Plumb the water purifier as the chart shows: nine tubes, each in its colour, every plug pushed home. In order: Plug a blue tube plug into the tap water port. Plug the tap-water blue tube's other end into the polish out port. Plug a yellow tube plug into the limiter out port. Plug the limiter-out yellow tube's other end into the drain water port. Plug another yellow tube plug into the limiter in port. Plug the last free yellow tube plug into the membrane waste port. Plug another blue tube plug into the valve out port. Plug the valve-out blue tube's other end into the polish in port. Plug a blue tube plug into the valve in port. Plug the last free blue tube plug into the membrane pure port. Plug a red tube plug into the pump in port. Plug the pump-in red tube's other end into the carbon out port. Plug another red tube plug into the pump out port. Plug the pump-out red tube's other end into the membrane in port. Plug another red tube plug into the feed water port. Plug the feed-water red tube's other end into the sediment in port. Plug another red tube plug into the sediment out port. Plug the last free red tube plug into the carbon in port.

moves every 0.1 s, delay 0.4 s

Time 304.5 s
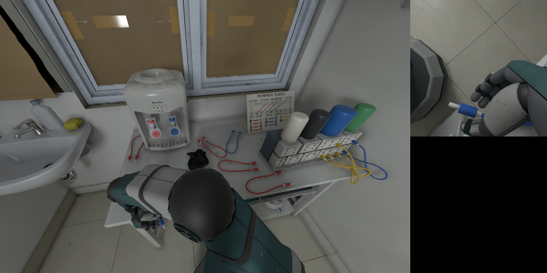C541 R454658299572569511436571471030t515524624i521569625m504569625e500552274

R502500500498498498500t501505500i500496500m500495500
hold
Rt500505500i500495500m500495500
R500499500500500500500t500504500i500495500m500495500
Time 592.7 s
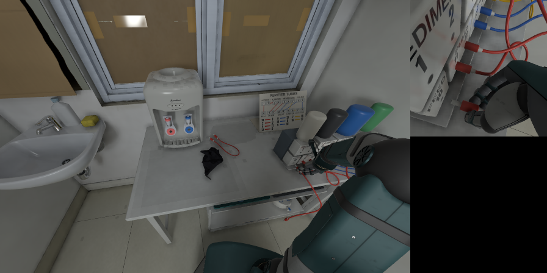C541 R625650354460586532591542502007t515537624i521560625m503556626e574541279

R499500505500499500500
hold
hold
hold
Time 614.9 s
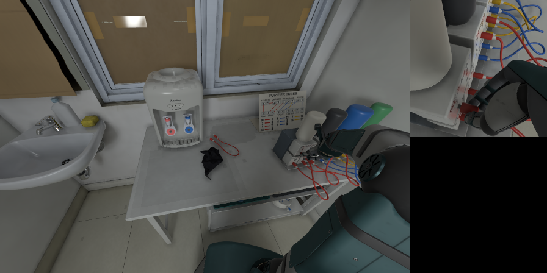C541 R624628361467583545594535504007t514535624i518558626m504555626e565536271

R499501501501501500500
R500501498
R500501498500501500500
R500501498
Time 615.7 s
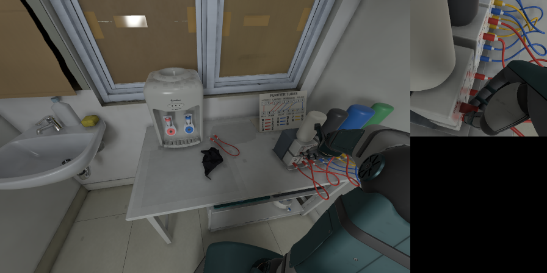C541 R624628361467583545594534504007t515535624i518558626m504555626e565536271

R501500499t500499500i499501500m500501500
R502494498t499497500i498503500m500503500
R504486496500501500500t500495500i499505500m500505500
R504476490500502500500t500490500i500511499m501512500
R503470482500503500500t500494500i501508499m501513499
R500467473500504500500i502504499m500508499
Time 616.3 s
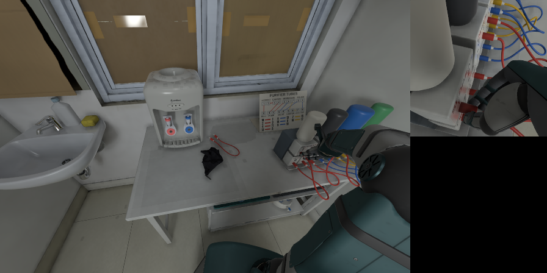C541 R624628361467583545594535504009t516534624i519559627m504555626e565536271

R498467468500504500500m500501499
R497471471500504500500i502499500
R498479478499503500500
R499489488
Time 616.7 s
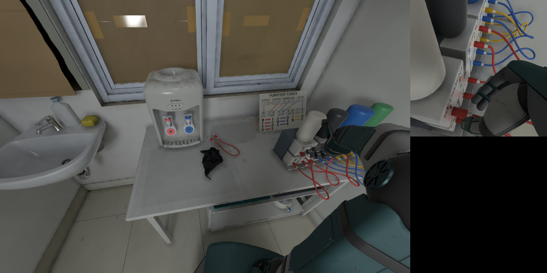C541 R626619357469583546594535502027t515525624i519568626m505567626e562535266

R500496496
hold
hold
hold
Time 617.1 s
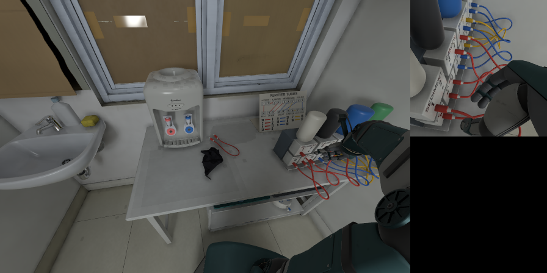C541 R625607345471583548594534496028t515525624i521568625m505568625e554532255

Rt500497501i500505501m500496498
Rt500485502i498518502m500484486
Rt500472501i496530500m501477469
Rt500469498i495529497m502482459
Rt500477496i496519496m501492467
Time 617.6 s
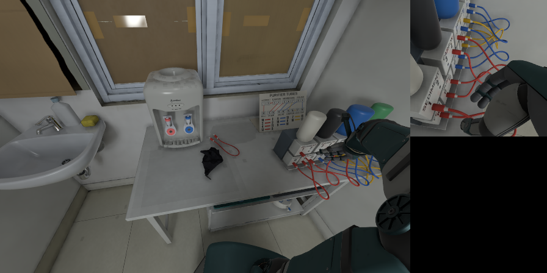C541 R625606344471583548594535496028t515525624i521568625m505568625e553532254

Rt500488497m501498484
Rm500499494
Rm500500497
hold
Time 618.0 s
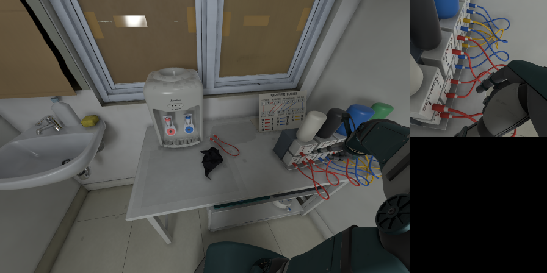C541 R625606344471583548594535496056t515500626i518597626m506545593e553532254

hold
hold
hold
hold
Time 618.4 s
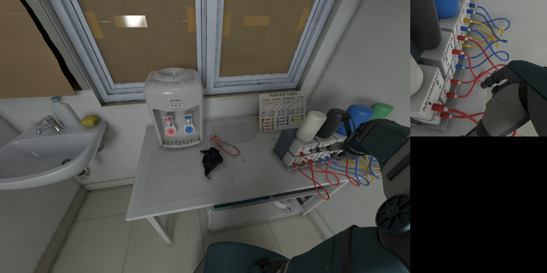C541 R625606344471583548594535496072t515488623i516605624m506543575e553532254

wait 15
R488503507501497499500t500505502i499491502
R475507515502492498500t500512502i499482502
R462511523502487496500t500512501i500484501
R454513528503484496500t500511500i500489500
R449514531503483496500t500507500i500489500
R448514533504483496500i500488500
R449516535504483496500t500503498i500489500
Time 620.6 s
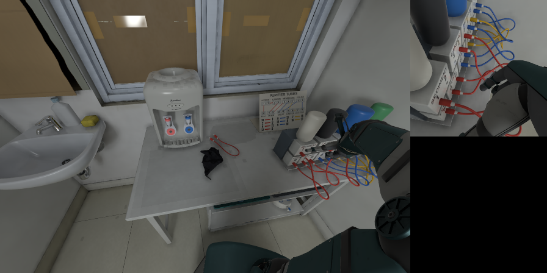C541 R620608347470583547594533502063t515492624i515596626m506543575e552532254

R449518536504484497500t500508499i500489500
R450520536504485497500t500511500i500494500
R451521537504485497500t500512500i500495500
R451522538505486497500t500511500
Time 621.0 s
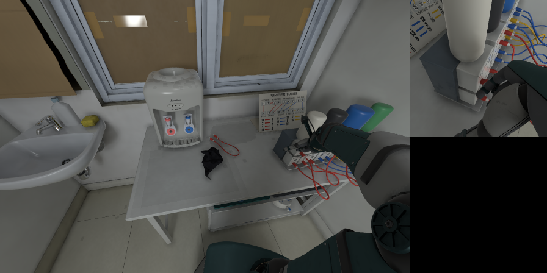C541 R600614359465583543593526526043t515504625i515579626m506543575e551532254

R451522538505486498500t500511500
R452522537505487498500t500502500i500495499m500501499
R453521537505488498500t501509498i502488497m500500497
R452521536505488498500t500503499i500497499m500501500
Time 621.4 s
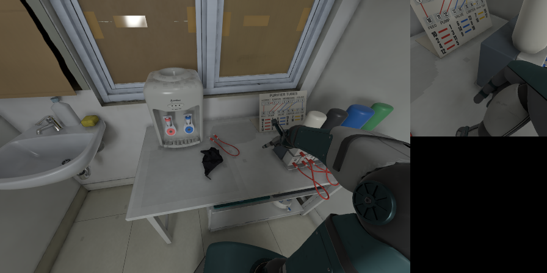C541 R580622374460583538586520548027t515514624i515570626m506543575e553533263

R452522537505488498500t501509498i501495498m500500499
R453522537505489498500t499499501i499508502m500500502
R453522536505490499500m500500501
R453521536505490499500
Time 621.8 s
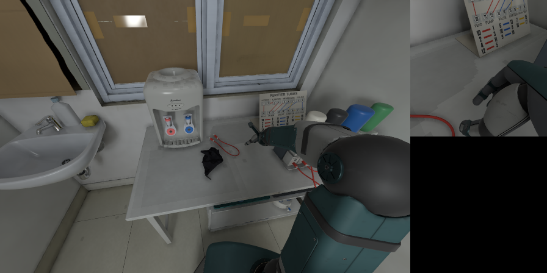C541 R561631390456583535575513565016t515523624i516564625m506544573e553537278

R455521535505490498500
R462518529504492499500
R471513522504495500500
R484507512503497500500
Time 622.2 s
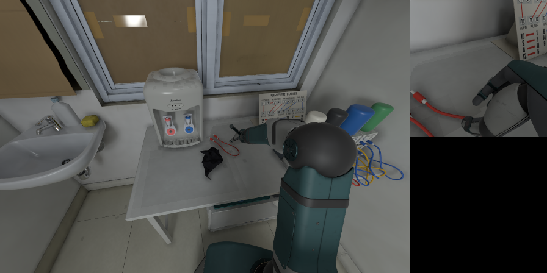C542 R544640403453582532565507576012t516528624i516565625m506543574e549544294

hold
hold
hold
R498502507
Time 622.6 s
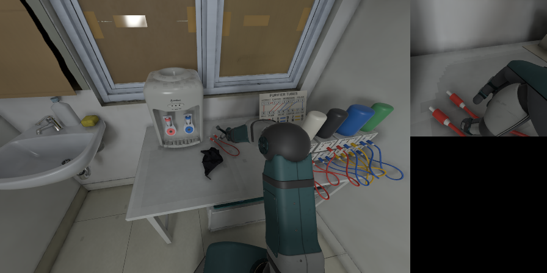C541 R525648417451581531554501584016t515525624i515568626m506544574e544553306

R497504514
R496507520
R495509523
R496512518
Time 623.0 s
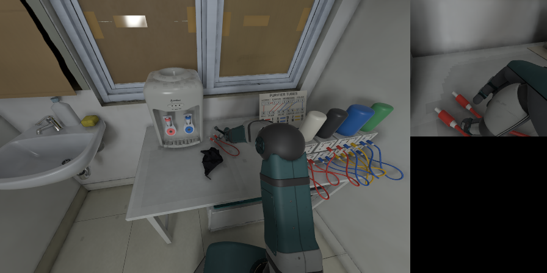C541 R524649418451581531553500584016t515525624i515568626m506544574e544554307

R498514511500500500500
R500512505
R500510502
R501506500
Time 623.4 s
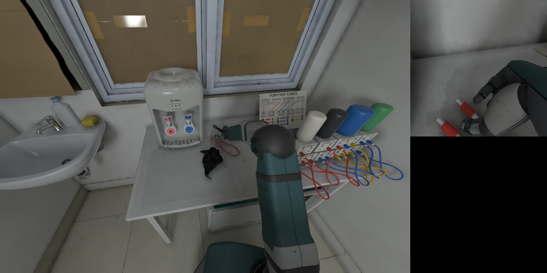C541 R522652426450581531553500585016t515525624i515568626m506544574e543560313

hold
hold
Rt499505500i499494500
hold
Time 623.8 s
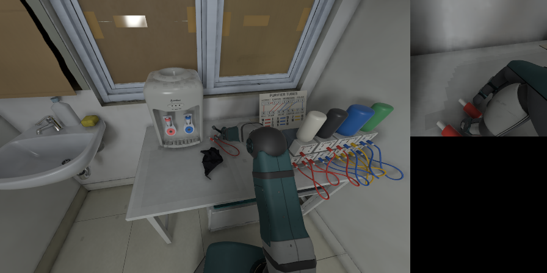C541 R521656430450581531553500585016t516525624i516568626m506544574e542564316

Rt499505500i500493499
Rt499505500i500491499
hold
Rt498505500i500495500
Rt499506498i501494498
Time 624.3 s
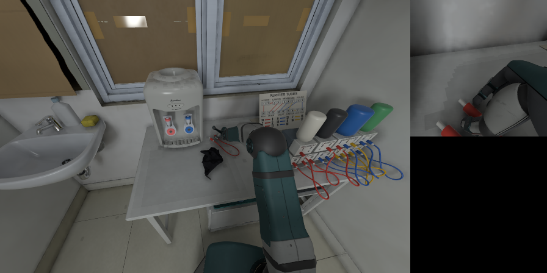C541 R522656430450581532553500585012t516528624i515567626m506544574e542564317

Rt500517494i503483493m500500497
Rt502527488i505474487
Rt502530487i506473486m500500497
Rm500500497
